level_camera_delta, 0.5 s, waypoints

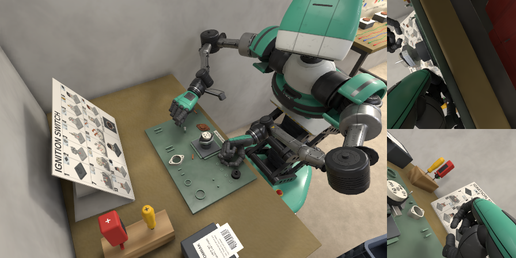R -59 655 612, -45 79 -41, -30 -57 -76, 2, tips 17 34 106, 18 60 108, 6 43 74, -9 40 66, -22 39 59. L 127 722 466, -32 33 -89, 94 -1 -34, 0, tips 17 -39 106, 19 -54 108, 7 -44 68, -10 -41 61, -22 -40 55. Base. Camera 745, 0 74 67, 100 0 0

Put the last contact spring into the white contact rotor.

R500500500500500500501t500500500i500500500m500500501r500500500l500500500 L493498496t500497498i501503499m500500501r500500500l500500500
